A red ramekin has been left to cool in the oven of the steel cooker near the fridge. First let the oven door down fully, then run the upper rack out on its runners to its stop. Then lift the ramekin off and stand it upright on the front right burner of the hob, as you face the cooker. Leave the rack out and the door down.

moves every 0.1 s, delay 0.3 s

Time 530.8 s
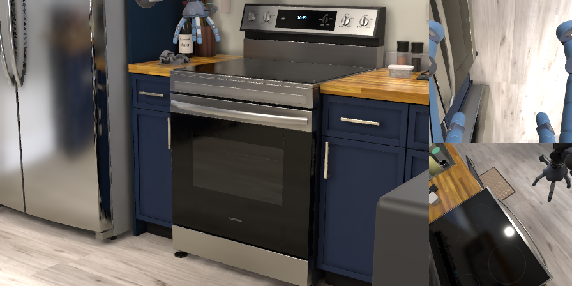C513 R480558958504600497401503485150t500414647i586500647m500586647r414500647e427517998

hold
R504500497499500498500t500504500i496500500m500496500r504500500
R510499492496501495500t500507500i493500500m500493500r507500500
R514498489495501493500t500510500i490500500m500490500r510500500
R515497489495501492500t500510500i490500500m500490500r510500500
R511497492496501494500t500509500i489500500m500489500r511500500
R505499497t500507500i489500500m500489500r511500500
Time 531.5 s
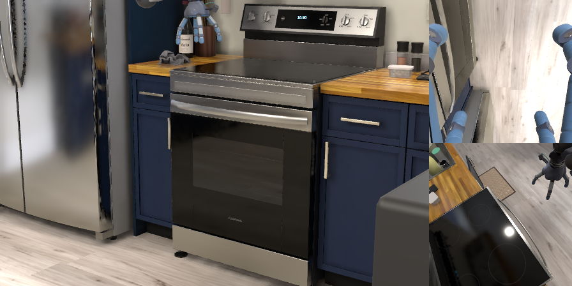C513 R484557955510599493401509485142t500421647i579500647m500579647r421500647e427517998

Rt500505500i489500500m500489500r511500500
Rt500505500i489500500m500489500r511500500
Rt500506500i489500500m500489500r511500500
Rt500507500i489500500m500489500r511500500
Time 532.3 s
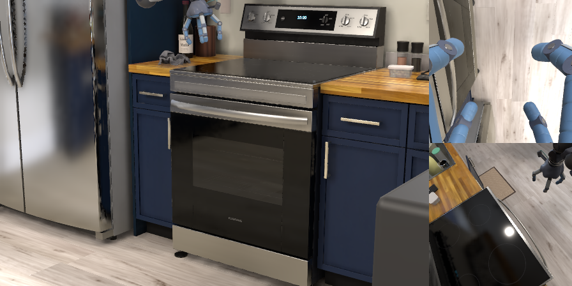C513 R487557953515598489402513486099t500439647i553500647m500553647r447500647e427517998

Rt500509500i495500500m500495500r505500500 B500487515
Rt500509500i497500500m500497500r503500500 B500474530
Rt500505500 B500461544
Rt500506500 B501451556
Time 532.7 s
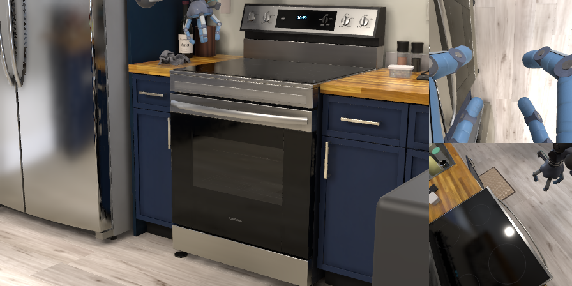C513 R487557953515598489402513484079t500450647i544500647m500544647r456500647e427517997

Rt500503499i495500499m500495499r505500499 B502444564
Rt500508498i488500497m500488497r512500497 B503440569
Rt500502499i499500499m500499499r501500499 B503439570
Ri503500500m500503500r497500500 B502441568
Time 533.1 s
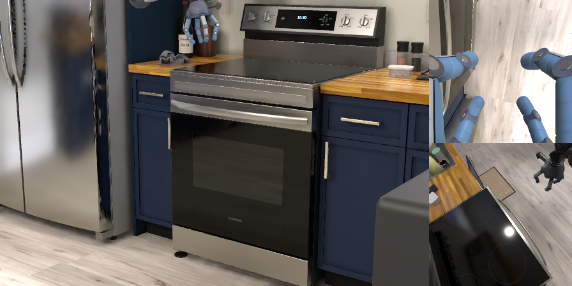C513 R487557954517598492406513468068t500457647i541500647m500541647r459500647e420517987

Rt500498501 B502446562
Ri504500501m500504501r496500501 B501453553
B501463542
B500476529
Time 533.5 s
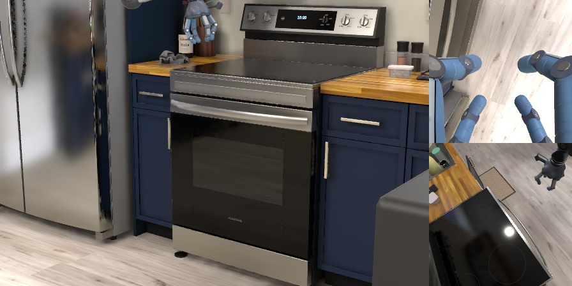C513 R486557954518598495415513449064t500460646i539500646m500539646r461500646e414517973

B500489514
hold
hold
B500499501
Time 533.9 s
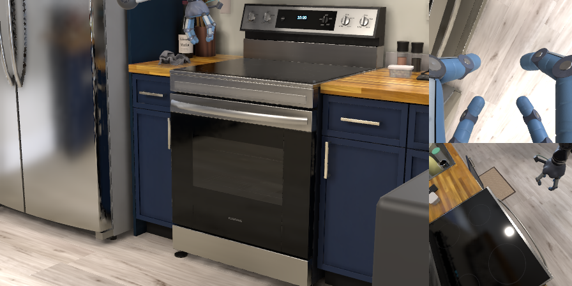C513 R486557954518598497420513442066t500459647i541500647m500541647r459500647e412517966

B500496504
B500495505
B500495505
B500494506
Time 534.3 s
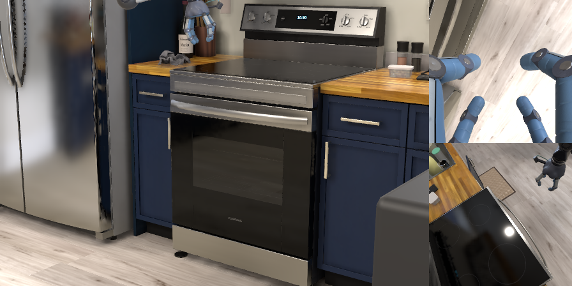C513 R486557954518598497420513441066t500459647i541500647m500541647r459500647e412517966

B500494507
B500493508
B500492509
B499491510
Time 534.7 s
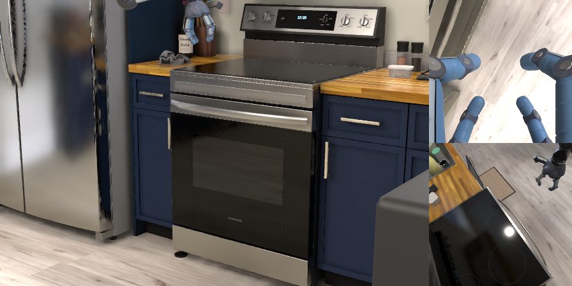C513 R486557954518598498421513440066t500459647i541500647m500541647r459500647e412517964

B499491510
B500491510
B500491511
B500490512
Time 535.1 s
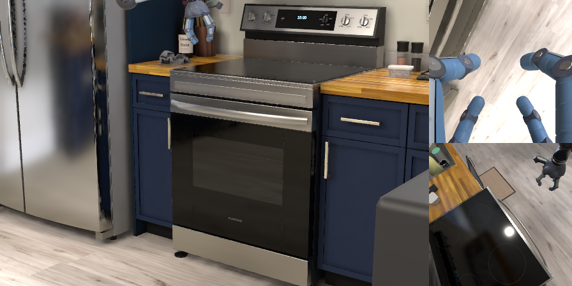C513 R486557954518598498423513438066t500459647i541500647m500541647r459500647e411517963

B500490512
B500490512
B500489512
B500489512
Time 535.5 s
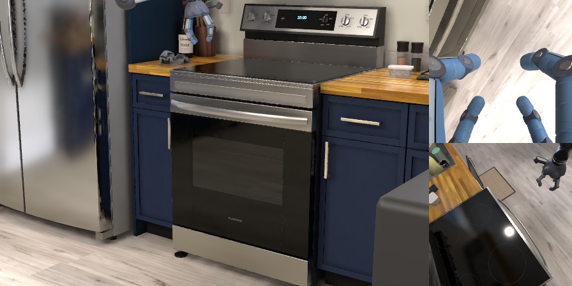C513 R485557954518598499425513435066t500459647i541500647m500541647r459500647e411517959

B500490512
B500490512
B500490511
B500490511
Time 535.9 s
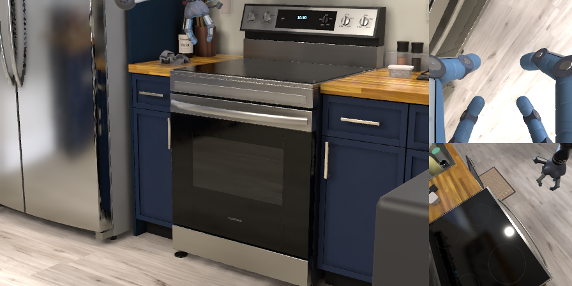C513 R485557954518598500428513432066t500459647i541500647m500541647r459500647e411517957

B500490511
B500491510
B500492510
B499492509
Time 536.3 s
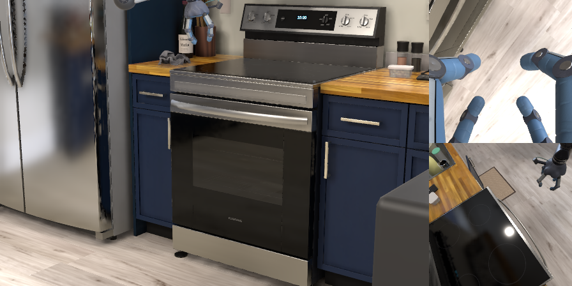C513 R485557954518598500430513430066t500459647i541500647m500541647r459500647e410517954

B499493508
B500494507
B500494507
B500495506
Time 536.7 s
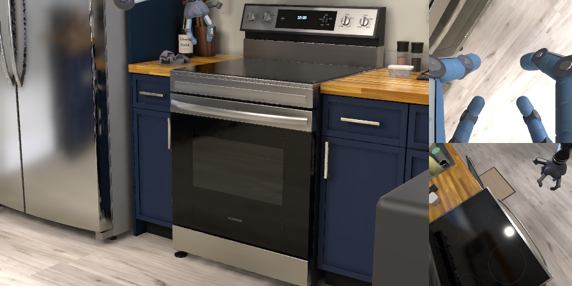C513 R485557954518598501432513428066t500459647i541500647m500541647r459500647e410517952

B500496504
B500497503
B500498503
hold
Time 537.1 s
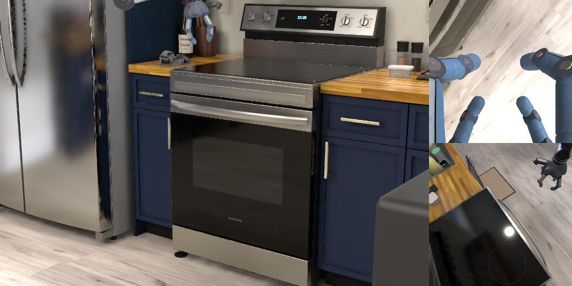C513 R485557954518598501434513426066t500459647i541500647m500541647r459500647e410517951

hold
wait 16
B501499500
B508495500
B519488500
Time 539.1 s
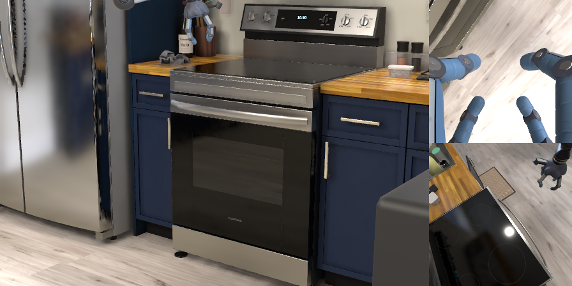C513 R485557954518598501434513426066t500459647i541500647m500541647r459500647e410517950

B531480500
B540474500
B547471499
B549469499
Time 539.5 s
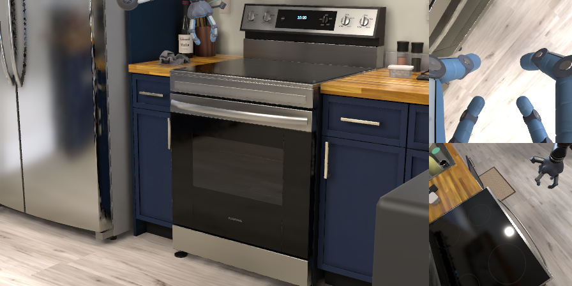C513 R493557950518598501434513426066t500459647i541500647m500541647r459500647e418517946

B547470500
B542473500
B534479500
B522486500
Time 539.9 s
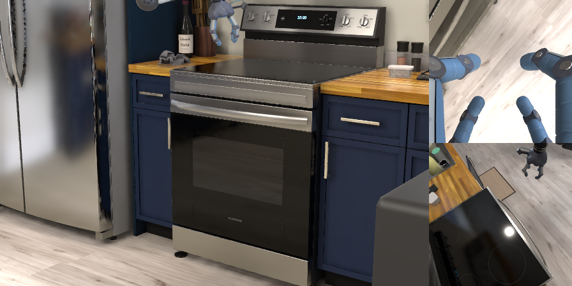C513 R515557937518598501434513426066t500459647i541500647m500541647r459500647e440517933

B510493500
B500496504
B495494513
B494488524
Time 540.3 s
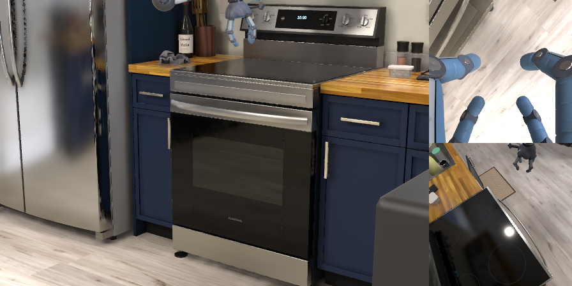C513 R526557931518598501434513426066t500459647i541500647m500541647r459500647e451517927

B493482534
B491476544
B489471553
B488467560
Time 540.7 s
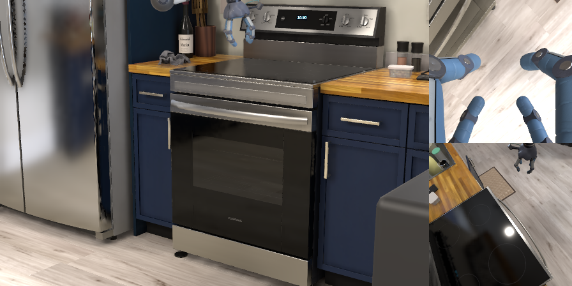C513 R523557934518598502439513422066t500459647i541500647m500541647r459500647e448517925

B487463566
B486460571
B486459575
B485458577
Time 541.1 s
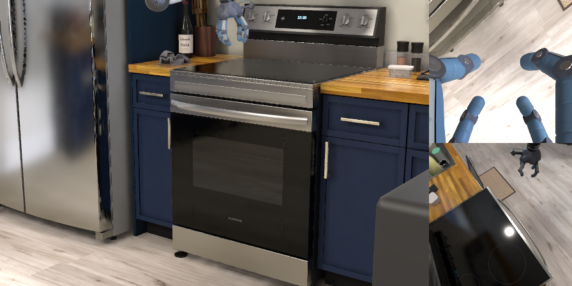C513 R515557942518598506454513412066t500459647i541500647m500541647r459500647e443517920

B485458577
B485458576
B486459574
B487462569
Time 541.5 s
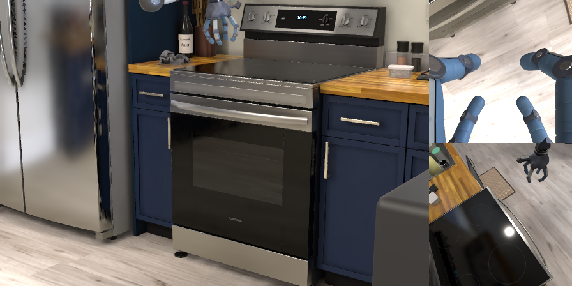C513 R504557949516598509473513405066t500459647i541500647m500541647r459500647e439517913

B488465564
B489469557
B490473549
B491478540
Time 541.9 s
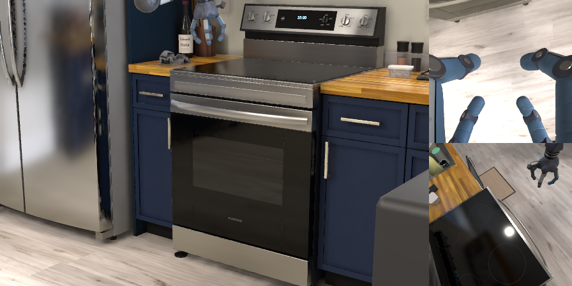C513 R490557954513598513497513401066t500459647i541500647m500541647r459500647e436517902

B493484531
B496490520
B498495510
hold
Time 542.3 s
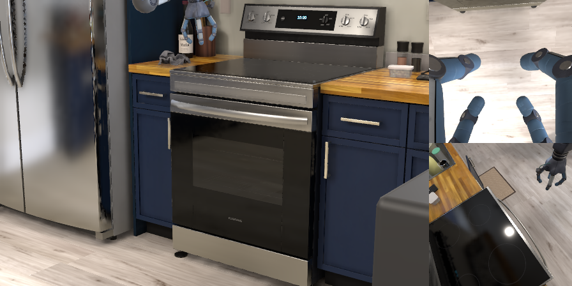C513 R483557955512598514510513401066t500459647i541500647m500541647r459500647e435517897

hold
hold
hold
hold
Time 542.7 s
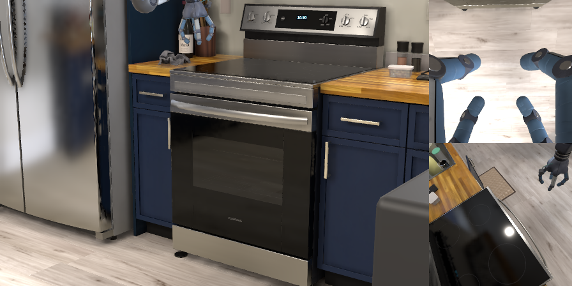C513 R482557955511598515512513402066t500459647i541500647m500541647r459500647e435517896

R504499505503500498500
R511496515507500494500
R518492526513499490500
R523485535518499486500
R526478539521499483500
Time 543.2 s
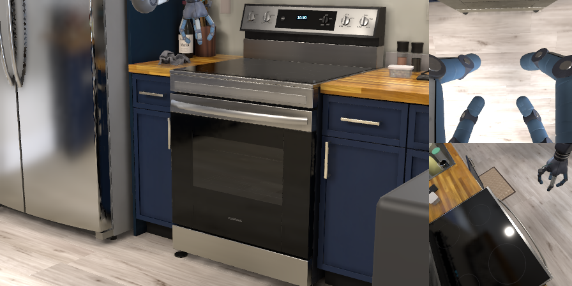C513 R484556958515597519512518402066t500459647i541500647m500541647r459500647e435517896

R526472540522499483500
R522469535521499484500
R517471527518500486500
R510479518513500490500
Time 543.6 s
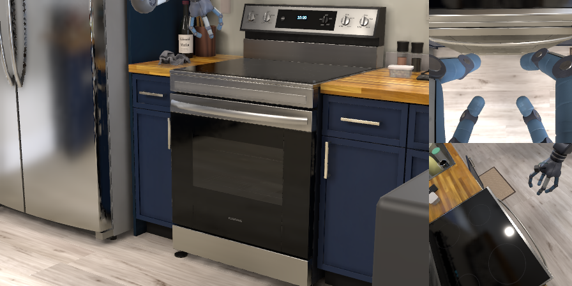C513 R496547975535581546521541411066t500459647i541500647m500541647r459500647e435517896

R505488509507499495500
R501496503503500498500
hold
hold
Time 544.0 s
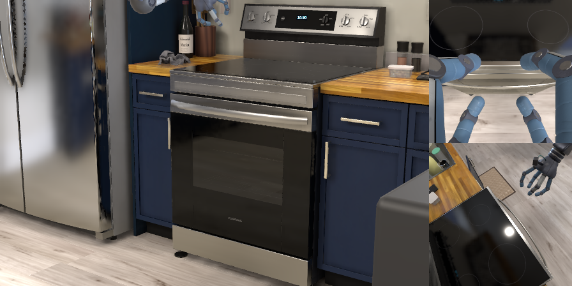C513 R501537984546565560529554421066t500459647i541500647m500541647r459500647e434518896

hold
hold
R500503500
R500507500e501507500
R500510500e501512500
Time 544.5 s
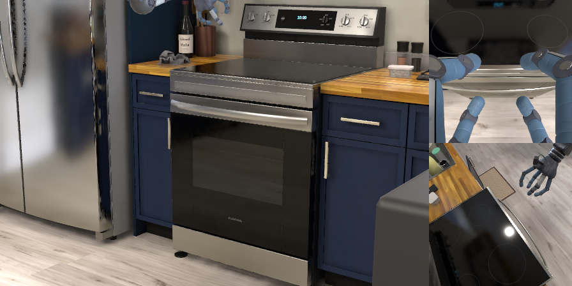C513 R501537984547564561528554421066t500459647i541500647m500541647r459500647e433518896

R500513500e501515500
R500516500e501517500
R500520500e501520500
R500522500e500521499
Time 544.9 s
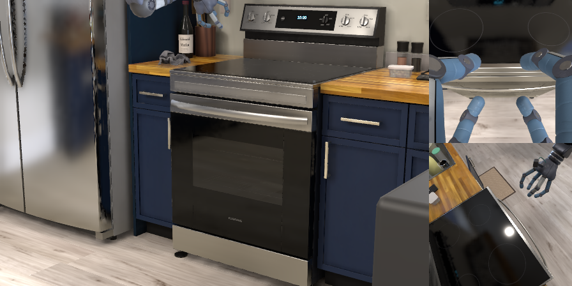C513 R501541984547564561528554421066t500459647i541500647m500541647r459500647e433523896

R500525500e500521499
R500525500e500521499
R500522500e500521499
R500520500e501520500
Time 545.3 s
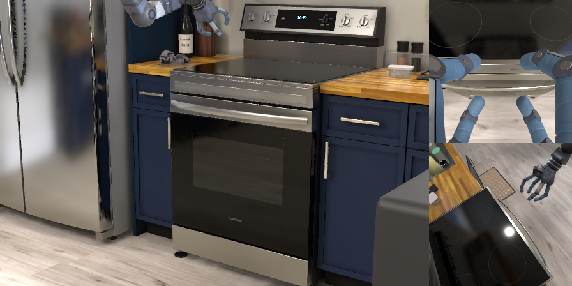C513 R501551984547564561528554421066t500459647i541500647m500541647r459500647e433532895

R500520500e501520500
R500520500e501520500
R500520500e500520500
R500519500e501520500
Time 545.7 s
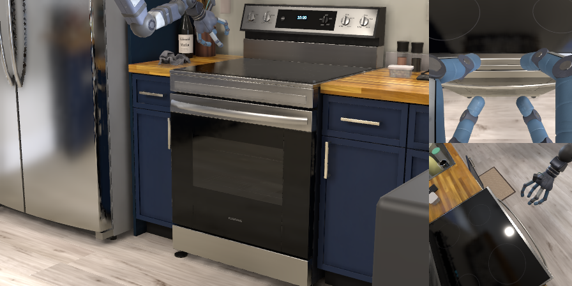C513 R501561984547564561528554421066t500459647i541500647m500541647r459500647e433541895

R500521500e501520500
R500520500e501520500
R500519500e501520500
R500520500e500520500
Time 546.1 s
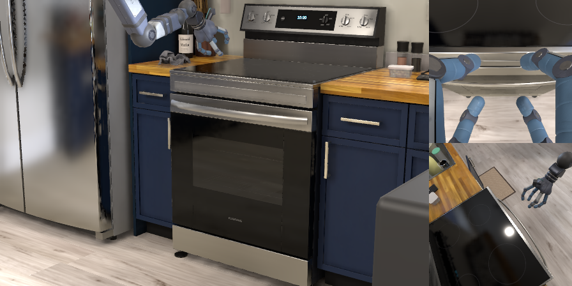C513 R501569984547564561528554421066t500459647i541500647m500541647r459500647e433548895

R500520500e500520500
R500520500e500520500
R500519500e501520500
R500520500e500520500
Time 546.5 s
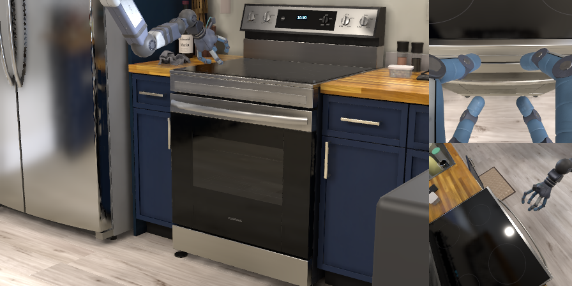C513 R501579984547564561528554421066t500459647i541500647m500541647r459500647e433559895

R500520500e500520500
R500520500e500520500
R500520500e500520500
R500520500e501520500
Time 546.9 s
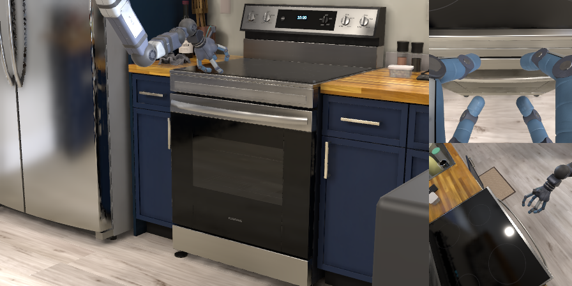C513 R501588984547564561528554421066t500459647i541500647m500541647r459500647e433568895

R500520500e500520500
R500519500e501520500
R500521500e500521500
R500521500e500521500
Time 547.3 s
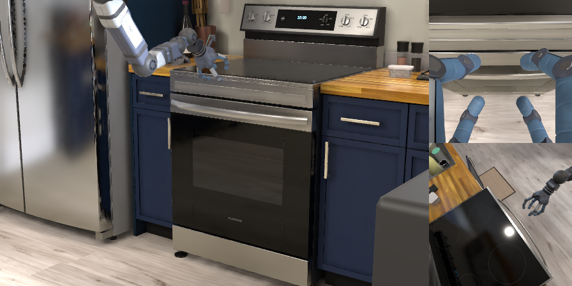C513 R501596984547564561528554421066t500459647i541500647m500541647r459500647e433575895

R500520500e500520500
R500520500e500520500
R500521500e500520500
R499520500e500520500
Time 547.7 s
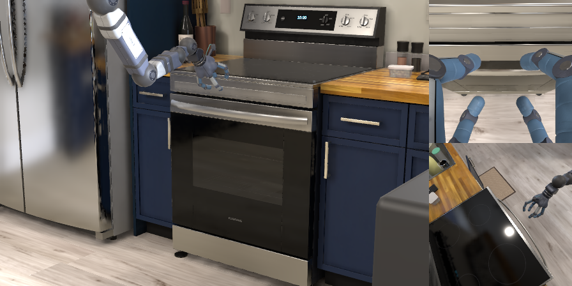C513 R501606984547564561528554421066t500459647i541500647m500541647r459500647e433586895

R500519500e500520500
R500520500e501520500
R500520500e501520500
R500518500e501520500
